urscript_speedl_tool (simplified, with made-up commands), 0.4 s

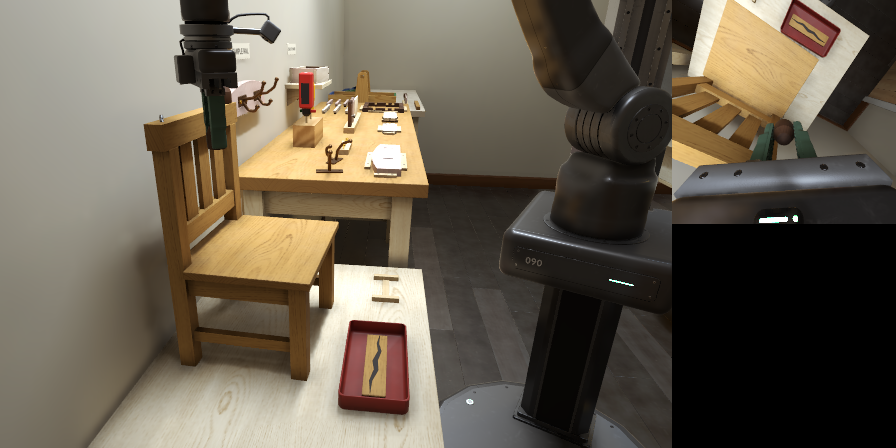R -174 129 671, 0 100 0, 44 0 -90, 26. Base. Camera 531, 0 37 93, 100 -1 0

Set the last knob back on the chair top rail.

speedl(in_tool([-0.074, -0.044, -0.146, 0.00, 0.00, -0.73]), a=5)
rq_move(232)
set_base([0.000, 0.000, 0.000])
